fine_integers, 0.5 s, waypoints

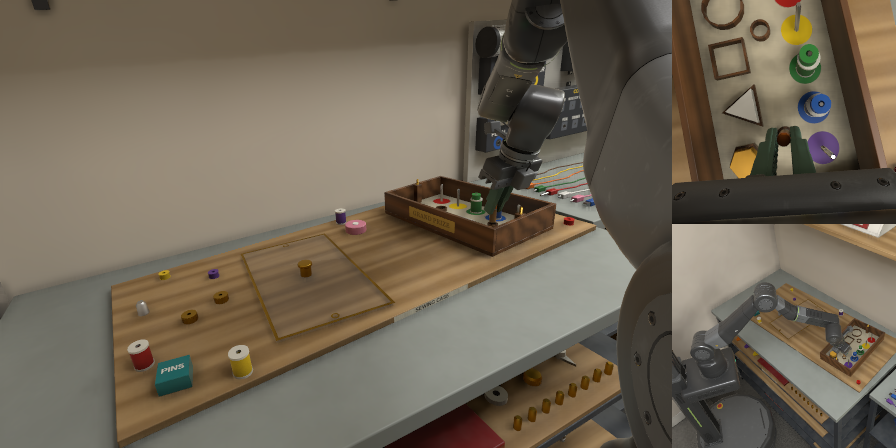R 758 -140 70, 33 16 -93, 42 -91 0, 13. Base. Camera -32 171 381, 93 4 -38, 1 -100 -9
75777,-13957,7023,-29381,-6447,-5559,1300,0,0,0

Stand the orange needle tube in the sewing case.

75822,-14021,5865,-29374,-6464,-5494,2800,-1,46,-1
